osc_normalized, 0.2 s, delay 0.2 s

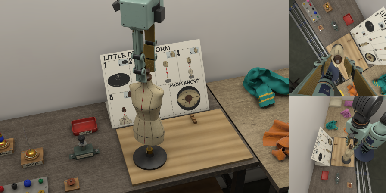R 626 49 392, 0 0 -100, 26 -97 0, 54. Camera -20 800 1009, 53 -61 -59, -77 -63 -4

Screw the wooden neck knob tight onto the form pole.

[-0.074, -0.003, 0.238, 0.000, 0.000, 0.000, 0.39]
